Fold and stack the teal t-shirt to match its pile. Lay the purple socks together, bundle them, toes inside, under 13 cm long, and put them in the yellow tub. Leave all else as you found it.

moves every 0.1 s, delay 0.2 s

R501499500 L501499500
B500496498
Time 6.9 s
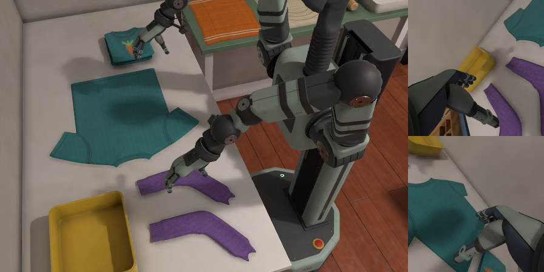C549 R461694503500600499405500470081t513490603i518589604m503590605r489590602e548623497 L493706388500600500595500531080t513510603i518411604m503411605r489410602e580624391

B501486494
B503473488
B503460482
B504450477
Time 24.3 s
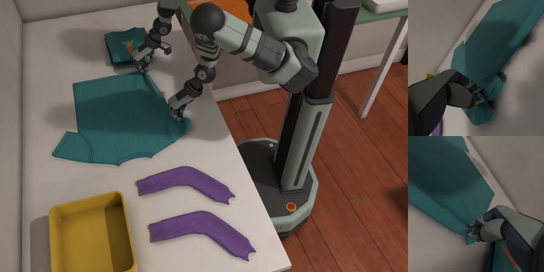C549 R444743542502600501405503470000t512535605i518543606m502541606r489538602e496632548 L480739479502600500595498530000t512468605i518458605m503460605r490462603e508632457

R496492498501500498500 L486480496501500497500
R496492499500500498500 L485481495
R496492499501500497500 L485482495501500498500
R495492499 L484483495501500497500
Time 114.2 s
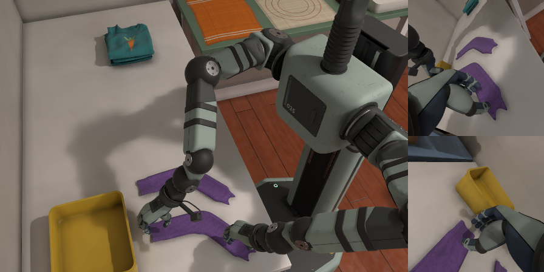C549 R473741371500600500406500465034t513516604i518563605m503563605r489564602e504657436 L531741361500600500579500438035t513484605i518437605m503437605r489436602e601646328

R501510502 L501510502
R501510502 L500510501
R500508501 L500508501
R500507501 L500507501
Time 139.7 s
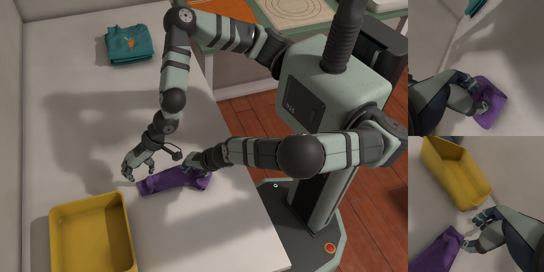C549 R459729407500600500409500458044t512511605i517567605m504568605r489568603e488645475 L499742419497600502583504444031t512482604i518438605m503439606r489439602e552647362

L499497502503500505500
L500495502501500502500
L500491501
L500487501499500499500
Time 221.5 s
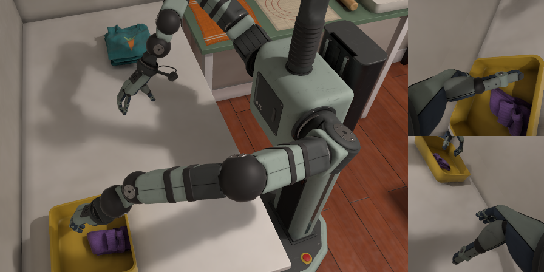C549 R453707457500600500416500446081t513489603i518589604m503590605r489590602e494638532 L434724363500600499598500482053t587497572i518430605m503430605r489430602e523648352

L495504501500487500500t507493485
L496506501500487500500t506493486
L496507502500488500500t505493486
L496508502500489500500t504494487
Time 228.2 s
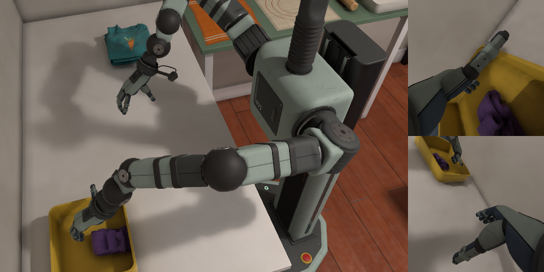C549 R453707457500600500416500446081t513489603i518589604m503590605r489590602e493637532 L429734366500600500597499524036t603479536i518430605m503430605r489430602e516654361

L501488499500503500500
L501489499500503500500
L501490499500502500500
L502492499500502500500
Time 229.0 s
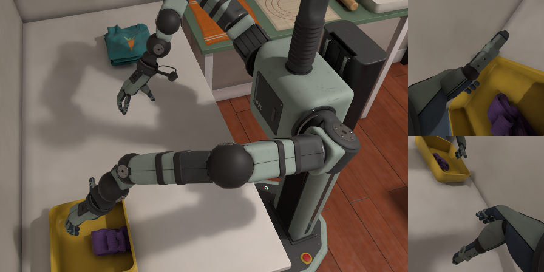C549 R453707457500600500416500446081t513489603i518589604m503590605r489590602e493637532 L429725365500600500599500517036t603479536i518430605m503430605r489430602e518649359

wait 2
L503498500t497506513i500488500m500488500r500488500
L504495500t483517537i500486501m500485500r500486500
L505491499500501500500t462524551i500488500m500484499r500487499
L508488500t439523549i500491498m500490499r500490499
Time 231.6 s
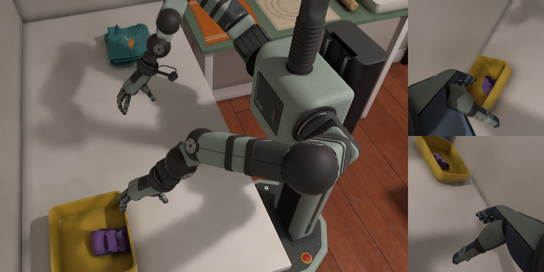C549 R453707457500600500416500446081t513489603i518589604m503590605r489590602e493637532 L469705371499600500600501505080t513510603i518414605m503410605r489410602e550627342

hold
hold
L501500500
hold
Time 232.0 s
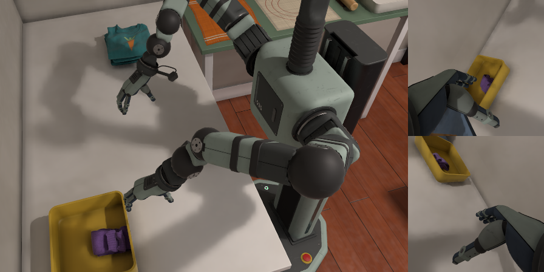C549 R453707457500600500416500446081t513489603i518589604m503590605r489590602e493637532 L471705371500600500600500505080t513510603i518414605m503410605r489410602e552627341

hold
hold
hold
hold
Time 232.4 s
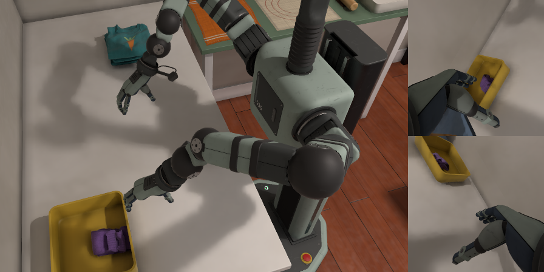C549 R453707457500600500416500446081t513489603i518589604m503590605r489590602e493637532 L471705371500600500600500505080t513510603i518414605m503410605r489410602e552627341

hold
hold
hold
hold
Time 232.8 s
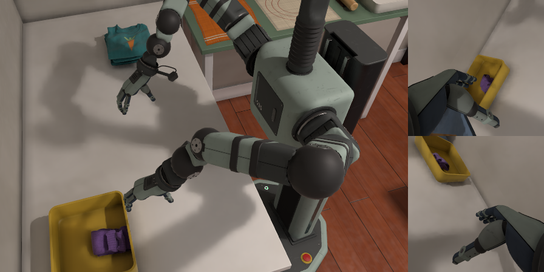C549 R453707457500600500416500446081t513489603i518589604m503590605r489590602e493637532 L471705371500600500600500505080t513510603i518414605m503410605r489410602e552627341

done
